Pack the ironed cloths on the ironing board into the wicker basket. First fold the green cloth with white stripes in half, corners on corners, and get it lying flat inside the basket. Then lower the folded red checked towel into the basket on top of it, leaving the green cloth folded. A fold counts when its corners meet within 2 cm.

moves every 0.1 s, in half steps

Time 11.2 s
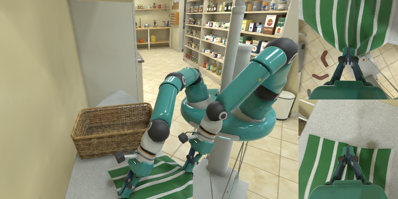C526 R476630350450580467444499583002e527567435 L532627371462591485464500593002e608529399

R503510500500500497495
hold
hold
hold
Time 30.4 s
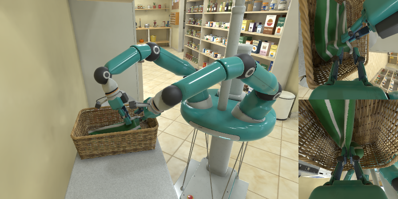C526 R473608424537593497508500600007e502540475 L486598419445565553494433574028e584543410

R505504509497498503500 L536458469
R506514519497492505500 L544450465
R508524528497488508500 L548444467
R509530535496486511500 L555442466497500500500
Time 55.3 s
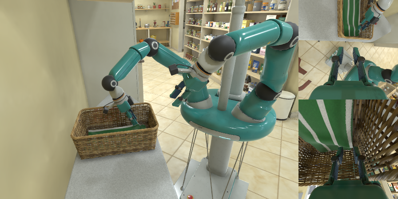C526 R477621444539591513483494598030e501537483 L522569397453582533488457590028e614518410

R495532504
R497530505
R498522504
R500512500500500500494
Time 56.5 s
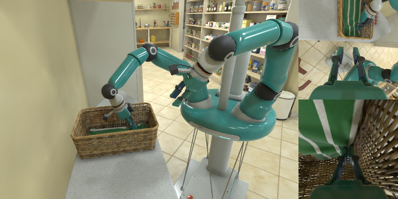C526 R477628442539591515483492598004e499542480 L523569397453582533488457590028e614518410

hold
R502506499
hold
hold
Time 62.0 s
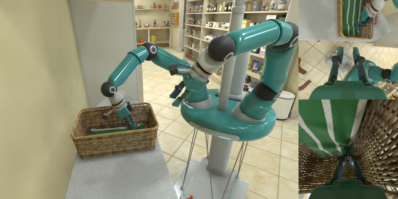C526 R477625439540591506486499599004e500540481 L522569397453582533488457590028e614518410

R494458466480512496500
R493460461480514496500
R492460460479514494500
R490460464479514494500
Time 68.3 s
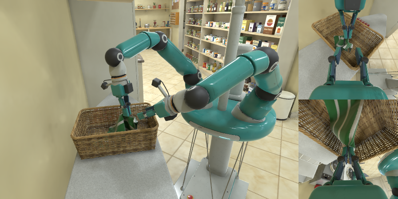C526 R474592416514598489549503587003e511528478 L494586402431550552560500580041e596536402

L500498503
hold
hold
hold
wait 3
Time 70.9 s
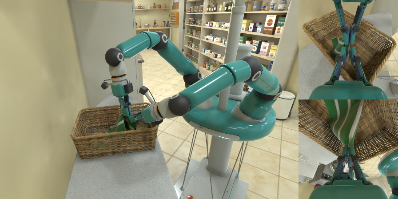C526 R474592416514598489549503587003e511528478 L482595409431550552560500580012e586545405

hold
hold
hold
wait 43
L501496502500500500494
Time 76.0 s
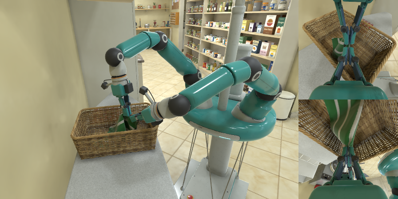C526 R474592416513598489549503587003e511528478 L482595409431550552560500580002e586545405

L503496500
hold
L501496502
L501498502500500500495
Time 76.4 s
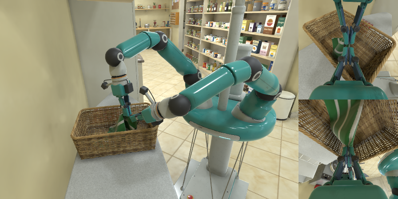C526 R474592416514598489549503587003e511528478 L482595409431550552560500580002e587545405

hold
hold
hold
hold
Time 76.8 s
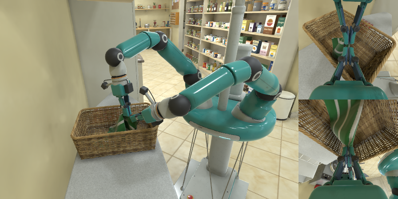C526 R474592416514598489549503587003e511528478 L482595409431550552560500580002e587545405

hold
hold
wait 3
R501498502500500500504
hold
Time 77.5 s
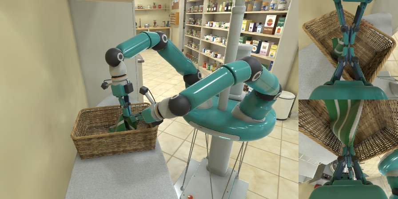C526 R474592416514598489549503587005e511528478 L482595409431550552560500580002e587545405

R500496503500500500514
hold
hold
hold
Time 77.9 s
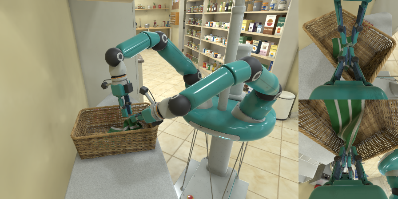C526 R474592416514598489549503587017e511528478 L482595409431550552560500580002e587545405

R500494503500500500509
R494490508
R482484516500500500506
R473478524500498500500
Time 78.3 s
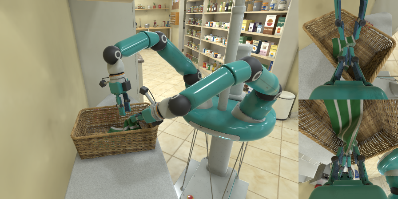C526 R471590418514598489548503587029e511528479 L482595409431550552560500580002e587545405

R464484531498494501500
R455494539498492504500
R450508546498488504500
R450522549498486504500
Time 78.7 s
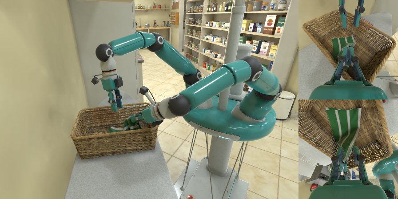C526 R461590427512599488541505591029e507530482 L482595409431550552560500580002e587545405

R456534544500488506500
R465542536500490506500
R477546528
R486548520
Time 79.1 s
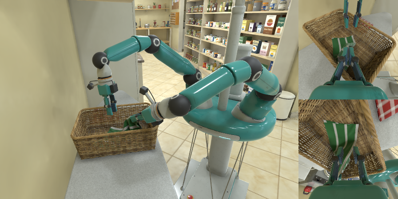C526 R453601435511599489536507593029e503533485 L482595409431550552560500580002e587545405

R491542513500500500500
R494530508
R497514505
R500502503
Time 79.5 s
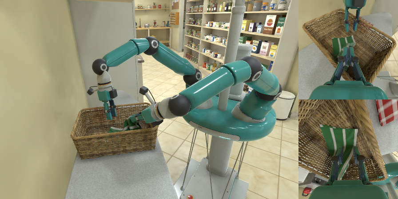C526 R452607436511599489536507593029e502535486 L482595409431550552560500580002e587545405

hold
hold
hold
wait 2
R501496502
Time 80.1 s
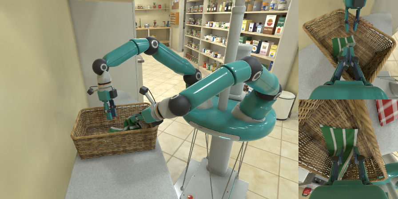C526 R452607436511599489536507593029e502535486 L482595409431550552560500580002e587545405

hold
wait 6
R503504503504500505500
R502512506508500509500
R501524510515502514500
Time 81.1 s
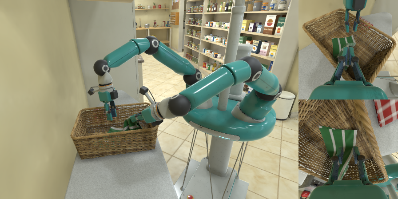C526 R452608436507599492536505593029e502534486 L482595409431550552560500580002e587545405

R502536514521504519500
R502544514524504522500
R500544513522504523500
R502540511516504518500
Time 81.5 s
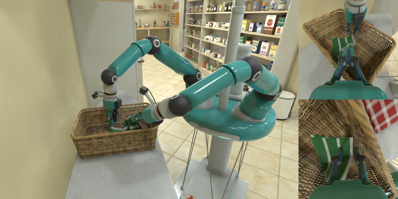C526 R452618439492599509539495592029e504534483 L482595409431550552560500580002e587545405

R502538509509502511500
R502536506505500506500 L500496503
R501532504
R500522503
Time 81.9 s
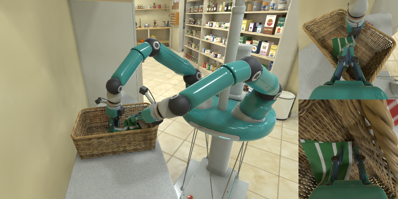C526 R452626440487598513540493591029e503536481 L482595409431550552560500580002e586545405

R501514502500500500496
hold
R502502499500500500488
R499502496 L500498500
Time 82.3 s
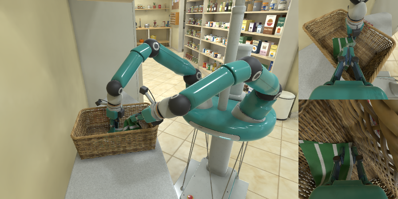C526 R452628440486598513540493591017e502537481 L482595409431550552560500580002e586545405

R499502496502500499493
R499502496
R499502496500500500494
R499502496
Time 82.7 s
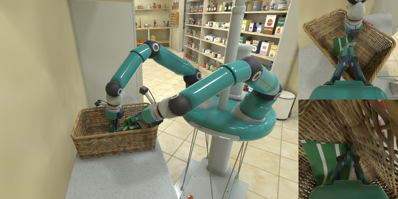C526 R452628439486598513540493591005e502538480 L482595409431550552560500580002e586545405

R499502496
hold
hold
hold
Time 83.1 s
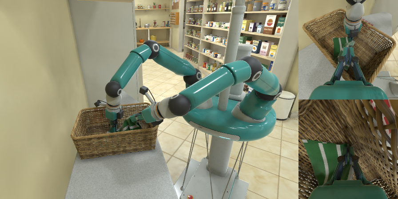C526 R452628438486598513540493591003e502538479 L482595409431550552560500580002e586545405

hold
R499502498
hold
hold
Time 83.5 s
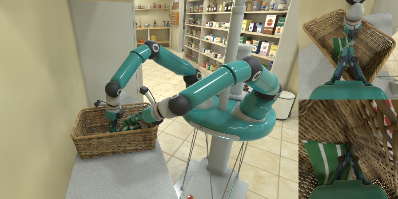C526 R451628438486598513540493591003e502539479 L482595409431550552560500580002e586545405

hold
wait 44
R502500499
R500494497
R499484496
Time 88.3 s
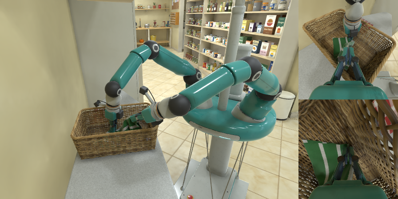C526 R451628438486598513540493591003e502539479 L482595409431550552560500580002e586545405

R496470490
R493456482498498501500 L504496502500498500500
R491450474498492504500 L507492502499494498500
R486444465498486507500 L510490502497492497500
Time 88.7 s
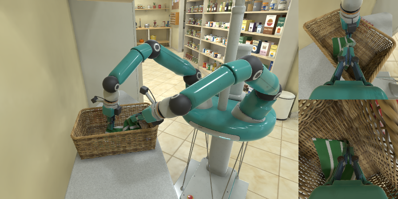C526 R450620434485598512537494593003e503537477 L483595409430551551559500581002e587543405

R482440455498480510500 L515488503496488495500
R481438450498476513500 L518488503496486493500
R480440449496476514500 L518486503495486491500
R477444449496476514500 L518486503495486491500
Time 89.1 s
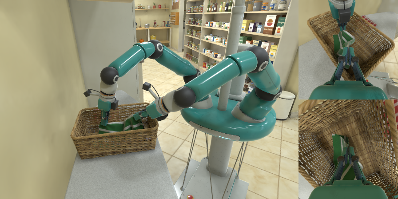C526 R445607423475597507522499598003e506537473 L486593410428555542550500586002e592536407

R472452450497472515500 L520486501496484493500
R472462450496470517500 L520488501498482494500
R471468451494470518500 L521488503498482494500
R471470454494470518500 L521488503496482493500
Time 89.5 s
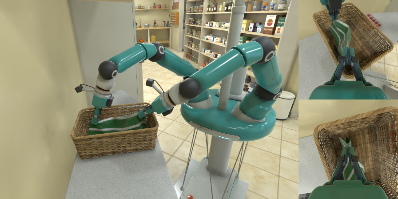C526 R439598412463593498500502600003e507540468 L491591410426560531539499592002e598528410

R472472455494470518500 L520488501496482493500
R475474458494472518500 L517490501498484494500
R481480469495480512500 L513492502499488496500
R487486479497488508500 L510492502497492497500
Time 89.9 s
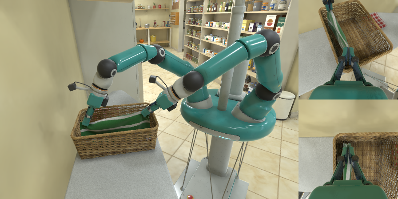C526 R433594403454588486480505598003e507542465 L494589410426563522528500596002e602524413

R493492492498494504500
hold
R498496501
hold
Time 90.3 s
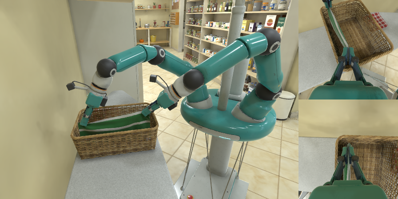C526 R433593401453587484477505597003e507543465 L494589410426564520526500597002e602523414

hold
hold
hold
hold
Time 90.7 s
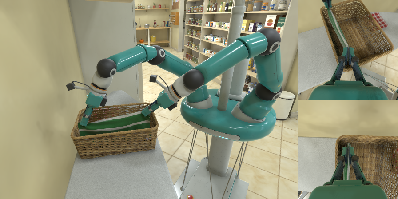C526 R433593401453587484477505597003e507543465 L494589410426564520526500597002e602523414

hold
hold
hold
hold
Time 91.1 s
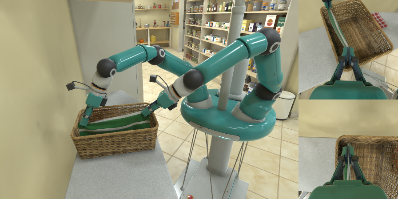C526 R433593401453587484477505597003e507543465 L494589410426564520526500597002e602523414

hold
hold
hold
hold
hold
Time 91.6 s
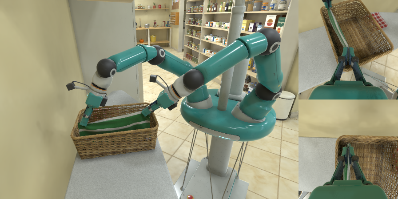C526 R433593401453587484477505597003e507543465 L494589410426564520526500597002e602523414

R500504500 L503502497500504497500
R500510497497500500500 L503508495500506494500
R499518498499500498500 L502516499502510493500
R497524505499500496500 L501522504503512492500
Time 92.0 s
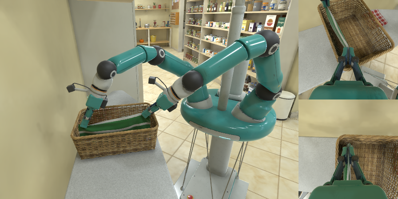C526 R433595401454587484476506597003e507543465 L494591409429566523530499595002e600525413

R494530518501500492500 L499526514506510489500
R493532532501502489500 L497532527509506487500
R493534538500504484500 L496532532512504487500
R492534539498504483500 L496532532514502488500
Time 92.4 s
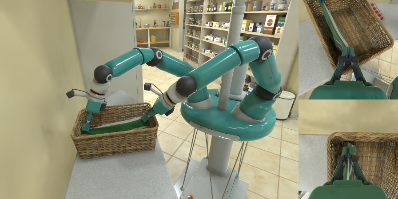C526 R432603406462591484478507597003e504545467 L493598414436571531534490594002e595529412

R492534539496504483500 L494532529514496488500
R493536541494504481500 L491528526513494491500
R493536543494504481500 L490524522512494492500
R491536542493502482500 L490520516510492494500
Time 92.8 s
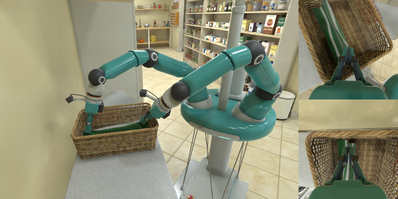C526 R430611414474595482482514597003e499548472 L491605419440572535529479593002e590533413

R493534541491502487500 L491514511509494498500
R494534542491502489500 L490510506506496500500
R496532541492502491500 L490506504503498503500
R495532536492500494500 L491502502500502506500
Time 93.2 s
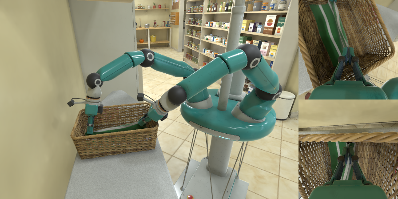C526 R428619423482595476485521596003e495549479 L489608420439571537526474593002e588536413

R495530534493500495500 L490502501497504505500
R496526530496500495500 L492500499497504505500
R498518523 L493498501498504504500
R499512514
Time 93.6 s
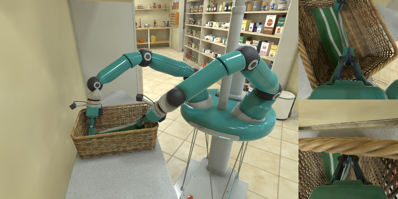C526 R427626429485595473485525596003e493549483 L487608420438569537530477593002e587538413

R499504508498500501500 L500498500498502501500
hold
R498496501500500500500
R500498500
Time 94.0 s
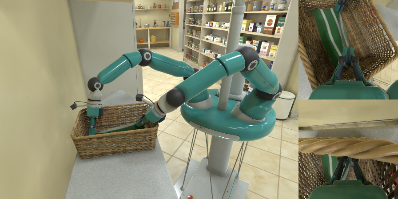C526 R427626430485595472485526595003e493549484 L486609420438569537531478593002e586538413

hold
hold
R500496506504500502500 L500496500
R498498510511500501500 L497496500498502501500
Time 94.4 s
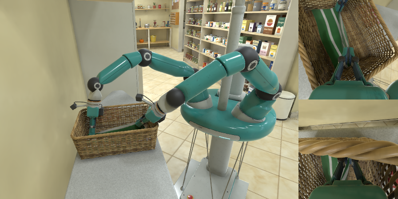C526 R427626431485595473485524596003e493549484 L486608420438569537531478593002e586538413

R497498515520500504500 L496496501497506503500
R497498521525500505500 L493494501495506504500
R499496520522500504500 L494494500495504504500
R499498514515500503500 L497496500497504503500
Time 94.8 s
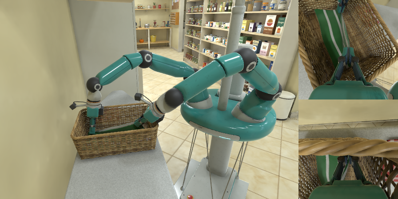C526 R426626434483598489485509598003e494551481 L485608420438569537535481592002e585539413

hold
hold
R498496501501500502500 L501496502
hold
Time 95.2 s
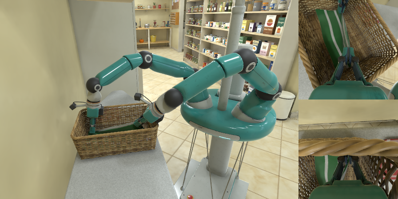C526 R426626435482598492485505599003e494551480 L484608420438568538536482592002e585539413

R501498502
hold
hold
R500494500
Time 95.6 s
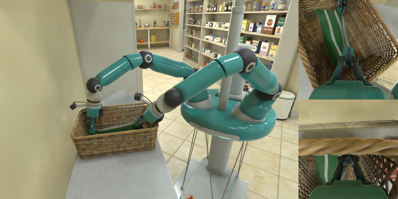C526 R426626435482598492485505599003e494551480 L484608420438568538536482592002e585539413

R500492500497500500500
R502488499
R503482500496500498500
R504480499494500500500
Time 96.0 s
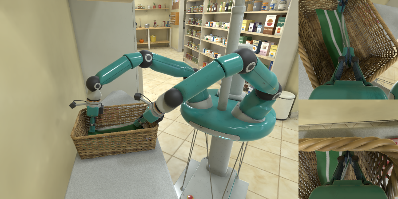C526 R426624435483598490485507599003e494550480 L484608420438568538536482592002e585539413

R503482500494500500500
R502486499
R500488500497500500500
hold
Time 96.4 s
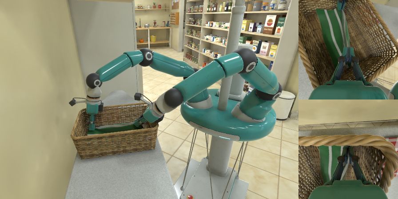C526 R427622434483598487485510598003e494548482 L484608420438568538536482592002e585539413

L501496502
hold
hold
hold
R503490495501500502500 L504494499498500501500
